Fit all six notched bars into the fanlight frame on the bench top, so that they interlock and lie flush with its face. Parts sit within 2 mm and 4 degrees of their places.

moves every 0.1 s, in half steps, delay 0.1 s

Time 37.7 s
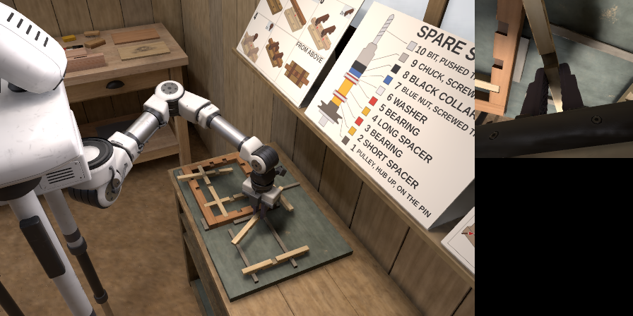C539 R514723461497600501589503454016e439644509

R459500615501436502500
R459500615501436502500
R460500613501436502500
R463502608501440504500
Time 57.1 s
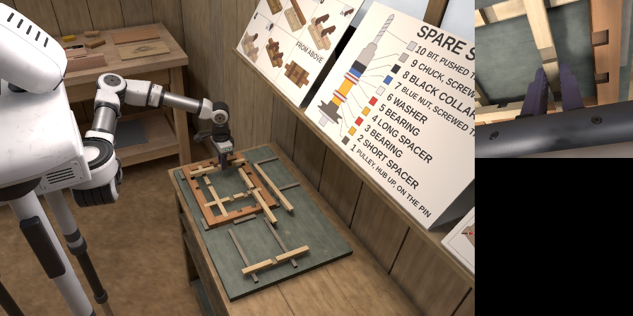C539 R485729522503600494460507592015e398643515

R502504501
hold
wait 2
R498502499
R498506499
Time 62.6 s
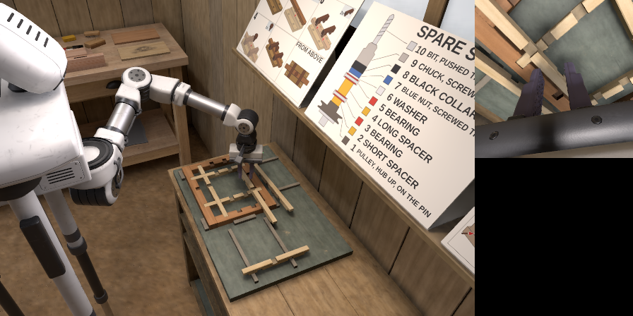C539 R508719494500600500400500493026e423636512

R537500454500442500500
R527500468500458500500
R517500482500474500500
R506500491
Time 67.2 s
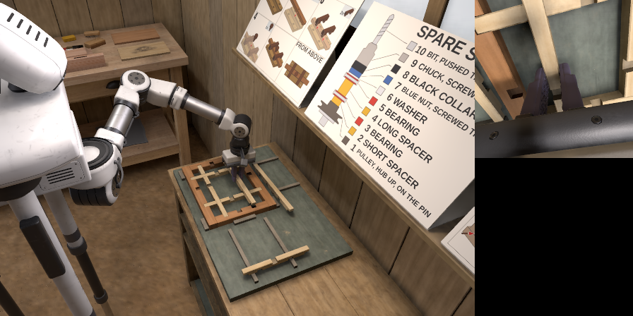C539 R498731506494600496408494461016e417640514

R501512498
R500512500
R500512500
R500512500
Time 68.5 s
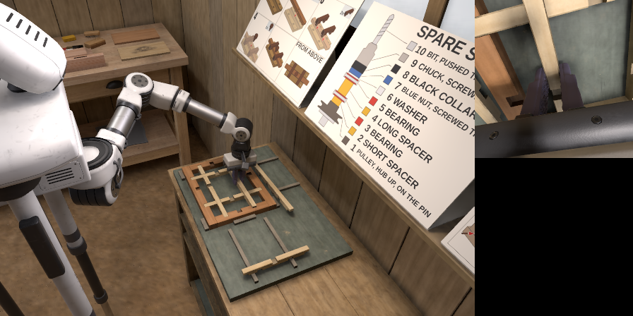C539 R499734506495600497408494461016e418642514

R504508501504500491500
R502508501504500493500
R500508500502500494500
R500506500
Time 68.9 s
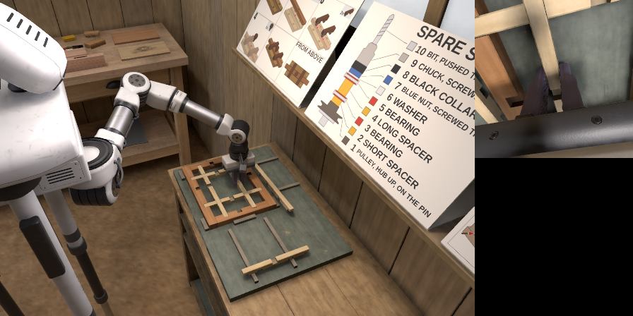C539 R499736506500600499408500460016e416642514

hold
hold
R500502500500500500511
hold
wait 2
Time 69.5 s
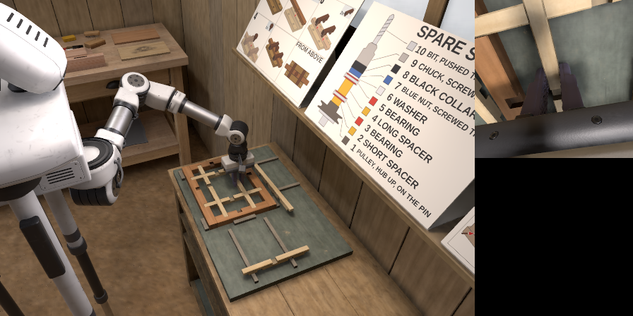C539 R499736506501600499408500460026e416642514

hold
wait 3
R500480500
R500458500e488484497
R504440493500504500500
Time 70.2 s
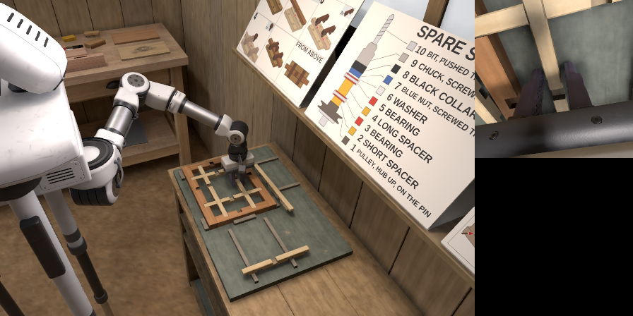C539 R499734506501600499408500460027e414640514

R507438481500510500500
R515452458500522500500
R524474432500536500500
R535492408500550500500
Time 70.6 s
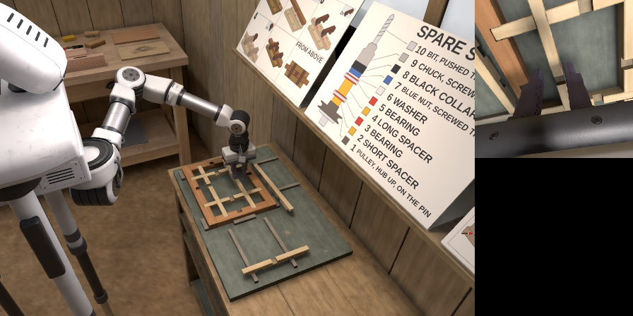C539 R501723500501600499404501471027e416635512

R542498389500558500500
R544500381500560500500
R544500381500562500500
R544500381500562500500
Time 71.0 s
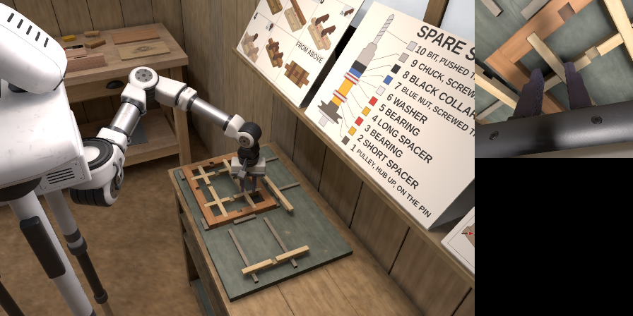C539 R510722477500600499401501513027e432636509

R546500382500562500500
R544500381500562500500
R544500381500562500500
R544500381500562500500
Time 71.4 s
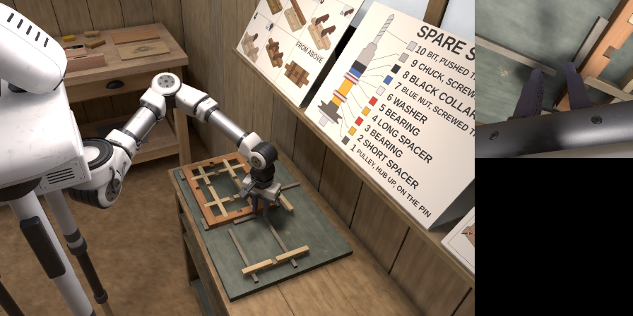C539 R519722451500600500417500556027e451639502

R543500383498560499500
R540500395498554499500
R534500410500548500500
R524500434500534500500
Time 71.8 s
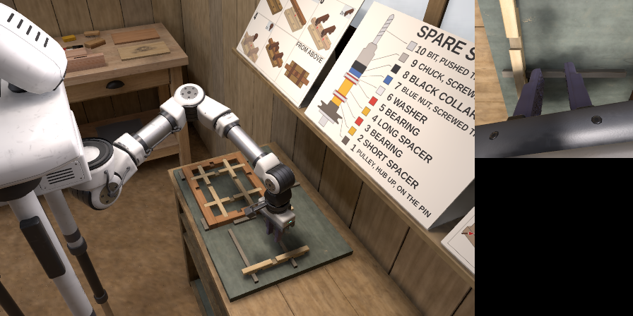C539 R528722428499600499448500585027e468642490

R515500460500520500500
R507500483500510500500
hold
hold
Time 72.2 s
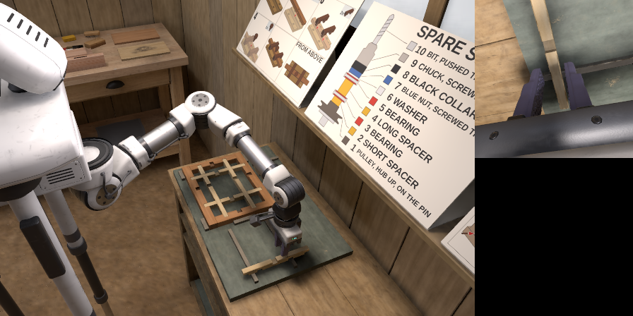C539 R530722420499600500461500592027e472643486

hold
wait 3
R499500502
hold
hold
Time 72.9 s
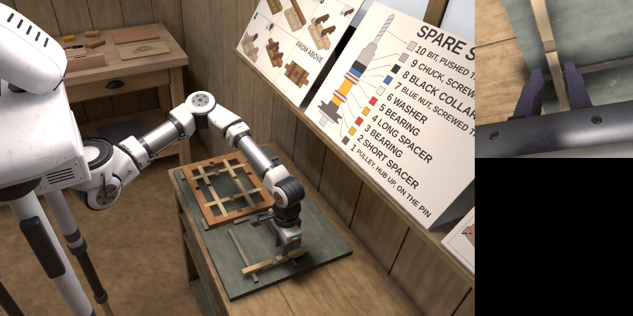C539 R530722420499600500460500592027e471643486

hold
R501516498499500498500
R501534496
R499546498501500498500
R499548498e509528498
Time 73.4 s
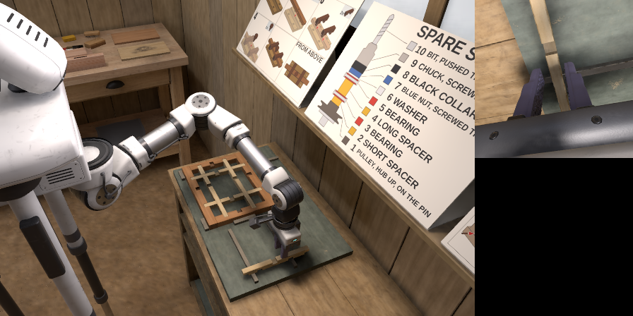C539 R530727420500600499460501592027e472646486

R500538500e506530502
R500524500e504516499
R499512502
hold
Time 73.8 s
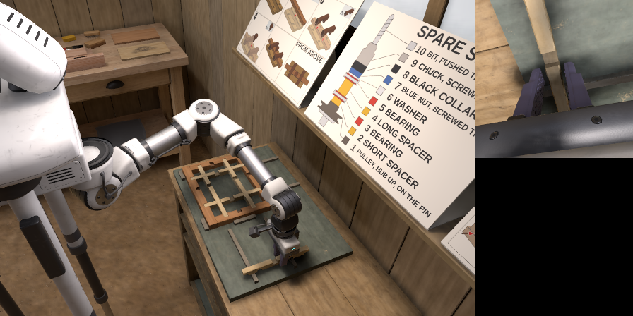C539 R530734420500600500460500592027e473650486

hold
R500500500500500500473
hold
hold
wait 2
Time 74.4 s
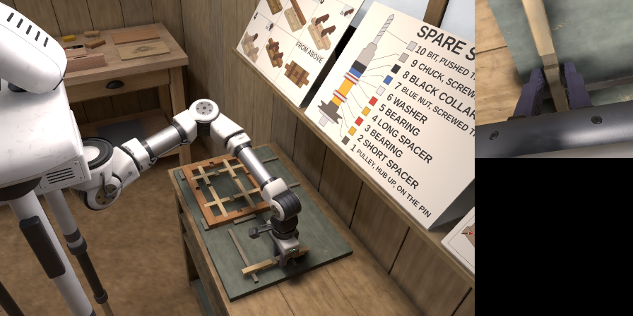C539 R530734420501600500460500592023e473650486

hold
hold
hold
R500484500
R500466500
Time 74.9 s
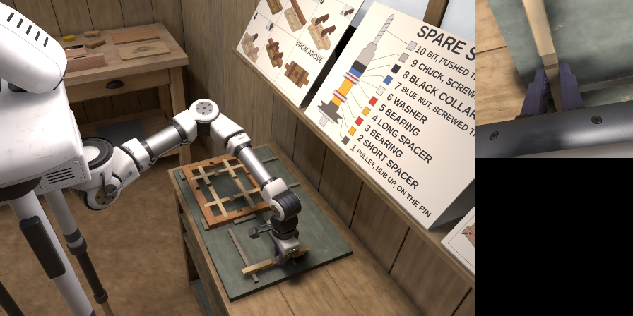C539 R530734420501600500460500592015e473649486

R500454500
R497454503
R491464518498500499500
R484480537
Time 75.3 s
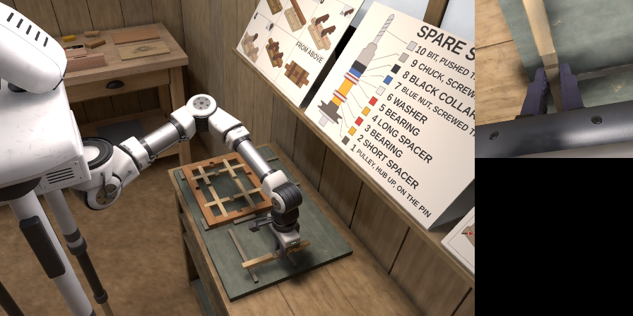C539 R530725420501600500460501592015e470644488

R471492563
R460498582498500499500
R453500599
R449500607498500501500
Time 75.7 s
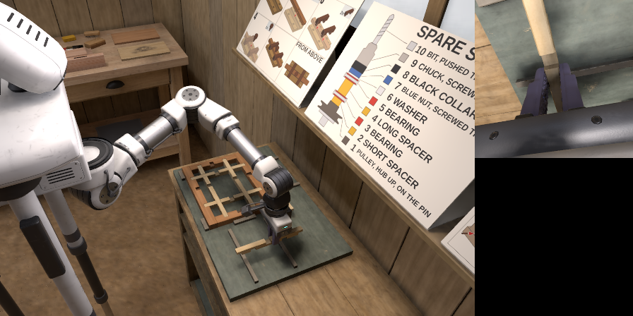C539 R523723435502600498460502592015e456643499

R448500610498500501500
R448500610498500499500
R449500609498500499500
R449500609498500499500
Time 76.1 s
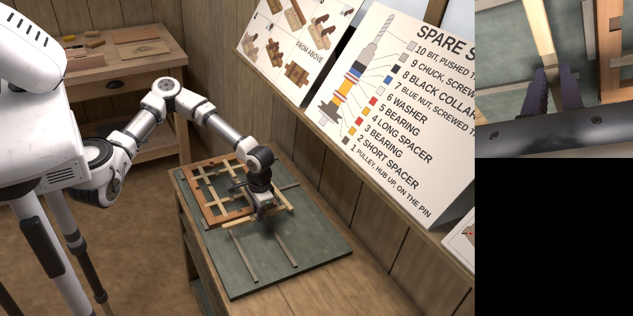C539 R512723459502600496460504592015e435642510

R449500609e404512528
R449500609498500501500e405512523
R449500609
R449500609498500499500
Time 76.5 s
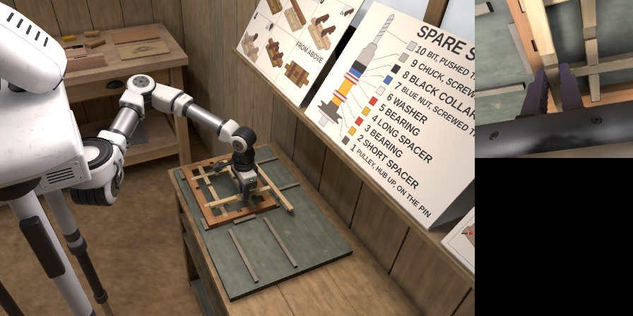C539 R501723482502600494461506592015e415644515

R452502603
R456506596498500499500
R465518571
R477530548
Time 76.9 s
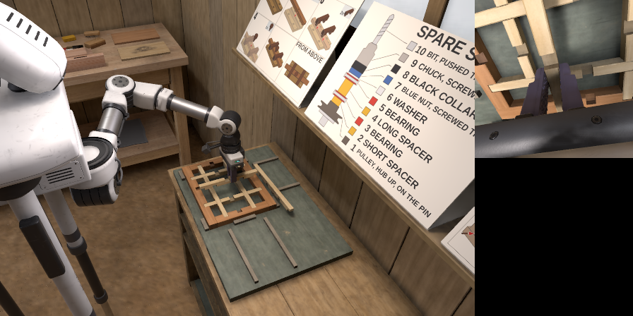C539 R491724503503600493461508592015e401646516

R490530524
R495522511
R499510502
hold
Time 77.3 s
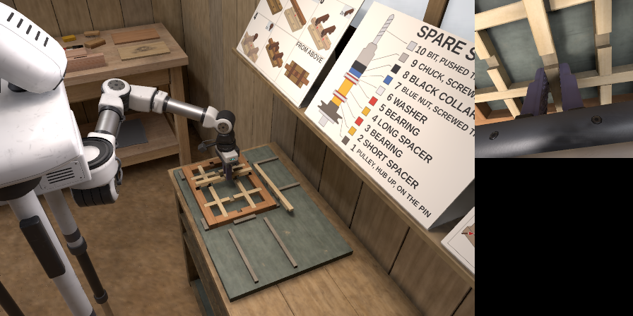C539 R489729508503600493461507592015e400648516

hold
hold
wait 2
R501504498
R501508498
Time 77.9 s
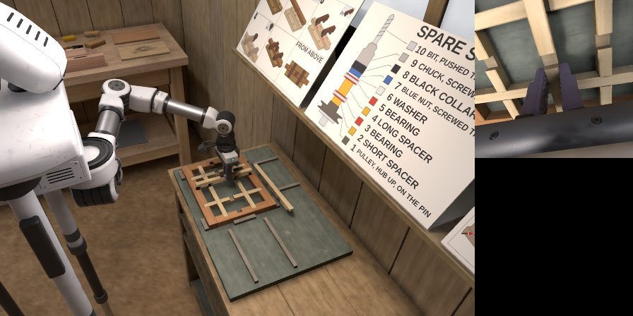C539 R489730508503600493461507592015e400648516

R501512498
R500512500
R499510502
R499510502
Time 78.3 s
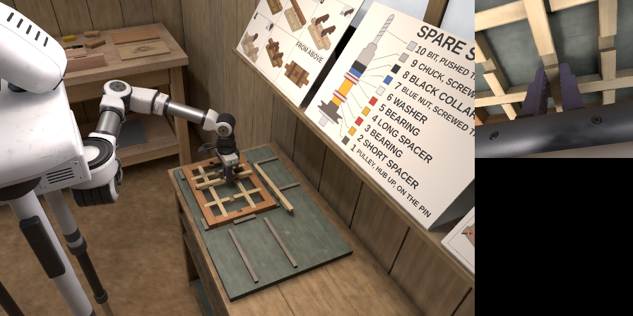C539 R489732508503600493461507592015e400650516

R500510500
R500510500
R500506500
R500504500
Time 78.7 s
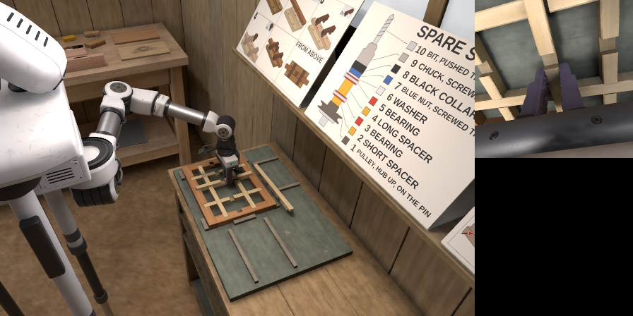C539 R489734508503600493461507592016e401651516

R499504504
R498504506
R496504509
R496504509
R496506507501500502500
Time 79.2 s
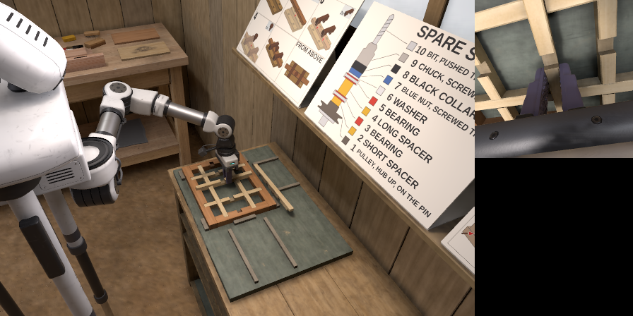C539 R489734508503600493461508592016e400651516

R497506505505500503500
R497508503509500504500
R499508502509500504500
R500508500508500502500
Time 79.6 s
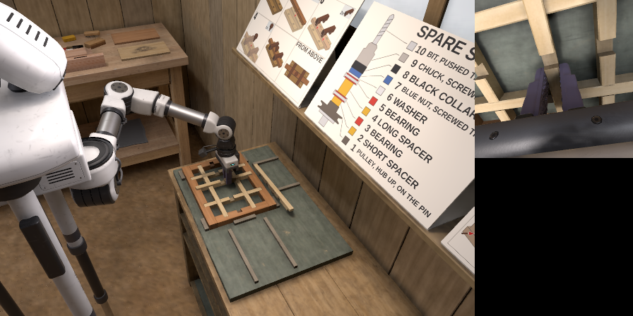C539 R489735508501600496460504592016e402650516

R500508500506500502500
R500506500
hold
hold
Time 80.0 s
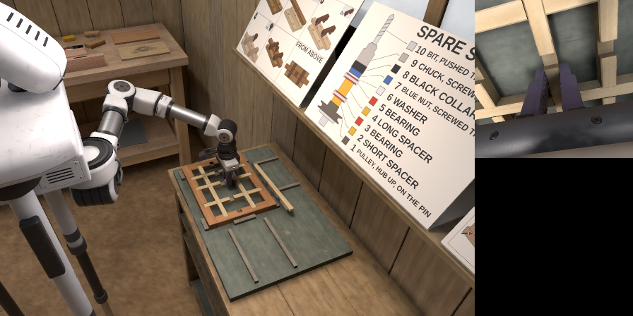C539 R489736509500600500460500592015e403649516

R500502500500500500511
hold
hold
hold
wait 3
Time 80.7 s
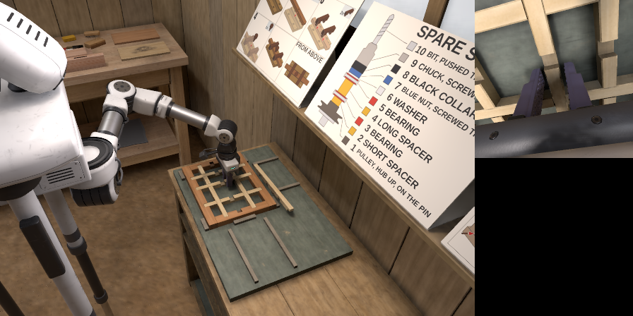C539 R489737508500600500460500592026e403649516

hold
R500478500
R501454498500498500497
R505436497499494502500
R511430497499488502500
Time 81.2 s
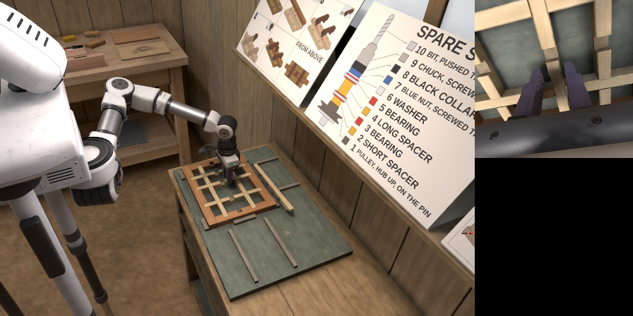C539 R489728508500600500459500591026e403645516

R527440493498476501500
R541458486498460501500
R556480477497444503500
R567494474497432503500
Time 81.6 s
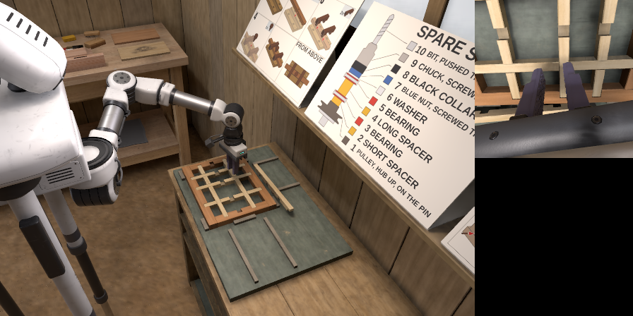C539 R497719505498600498435501576023e410640514

R572500471497428503500
R572500471498426501500
R572500471498426501500
R573500474498426501500
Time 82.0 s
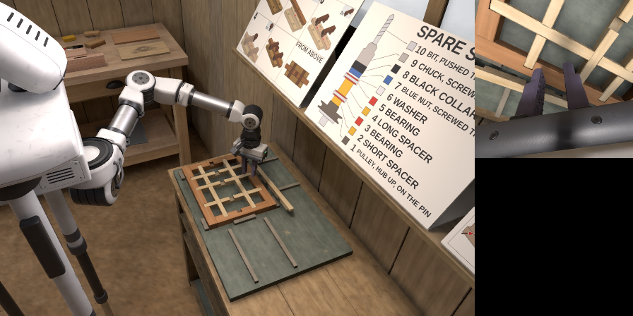C539 R513719499499600494405501532023e426639512

R573502474498428499500
R571502473498428499500
R564500476498434499500
R558500478498444499500
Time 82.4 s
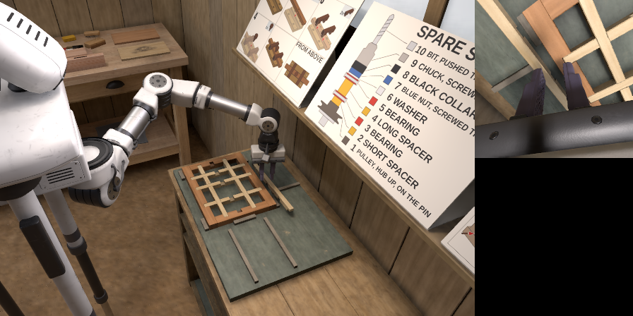C539 R528719493502600492402500481023e439640508

R541500486499460498500
R525500492499474498500
R511500497
R502500499500496500500
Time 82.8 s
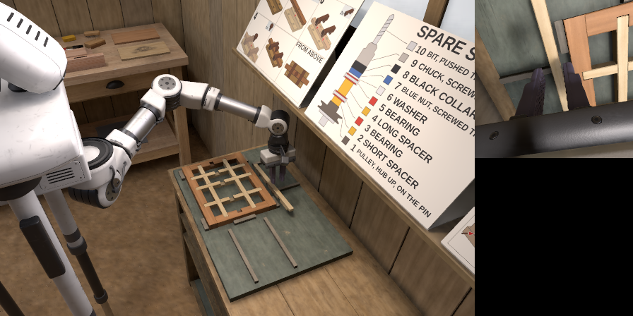C539 R534719491504600492408501461023e444640506

hold
hold
R500518500
R501538498
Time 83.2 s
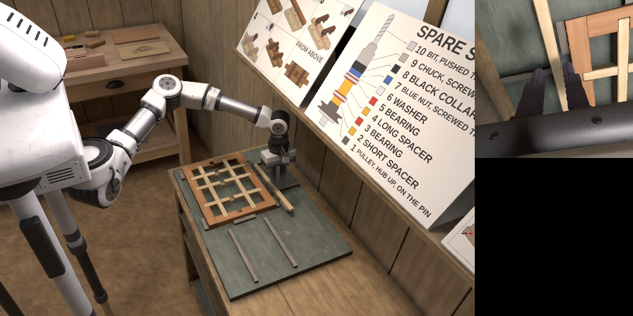C539 R534720491504600492408501460023e444640506

R502544499
R502538499
R500536500
R498538499
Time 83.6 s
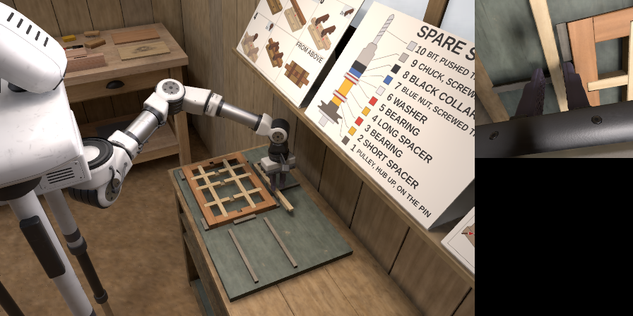C539 R534729491504600492408501460023e445645506

R500530500
R500518500
R500508500
hold
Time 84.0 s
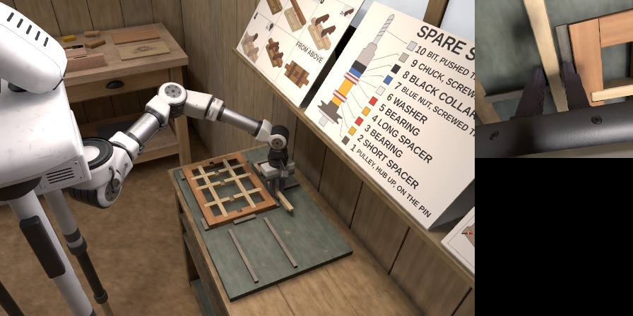C539 R534733491504600492408501460023e446647507

hold
R500500500500500500476
hold
hold
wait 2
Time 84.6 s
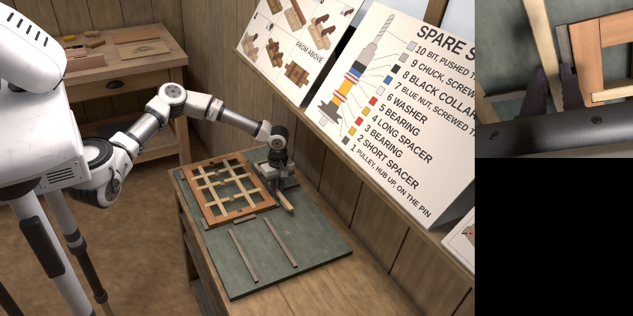C539 R534733491504600492408501460016e446647507

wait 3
R500488500
R500476500
R500468500
R496468501
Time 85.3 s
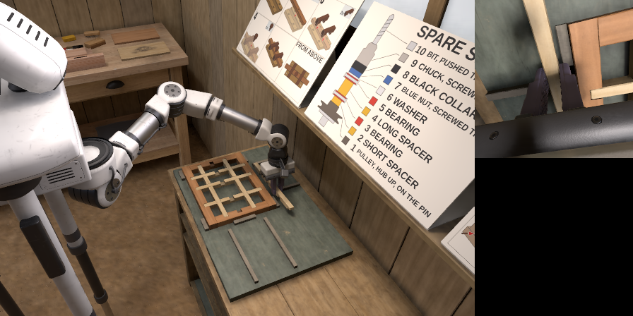C539 R534730491504600492408501460015e445645507

R479476501501500504500e484486504
R458486501503500505500e473486509
R431494503505500505500
R408498505504500507500
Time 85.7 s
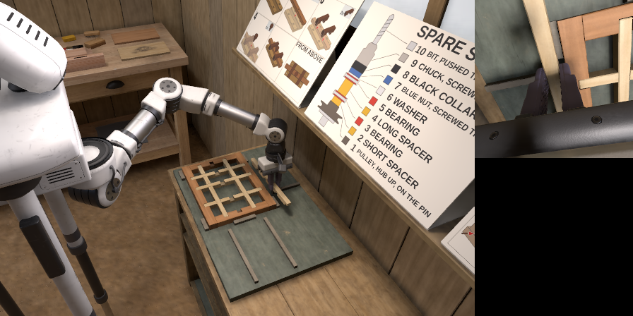C539 R528726491502600493408499460015e439641508

R391498504502500507500
R385500503502500507500
R388500502502500507500e411494518
R396502502502500507500e413506516
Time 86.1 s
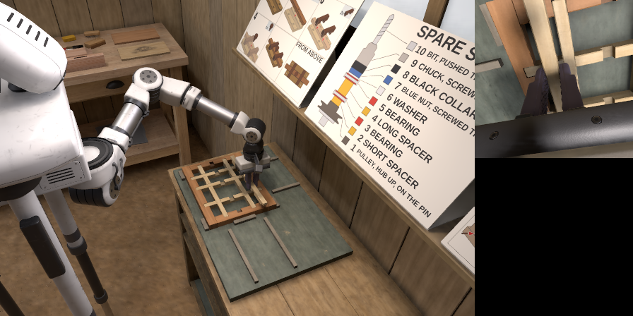C539 R505726492498600496408496460015e421635512

R419510501502500507500e438502508
R446516502
R473518501
R490514499
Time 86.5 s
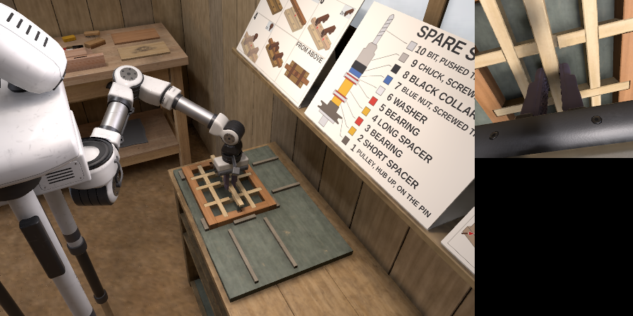C539 R490728492494600498409494460015e411636513

hold
hold
hold
R502502501
R502508501
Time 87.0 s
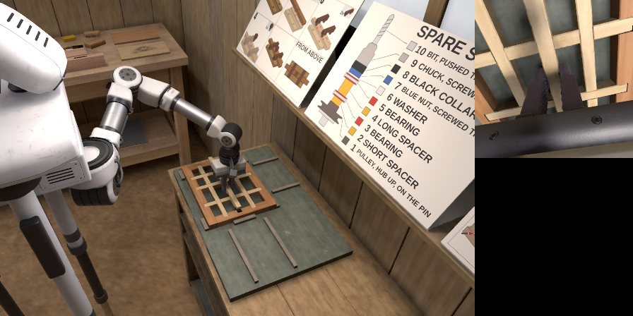C539 R489729492494600498409494460015e411636513

R500512500
R500512500
R500510500502502501500
R500510500
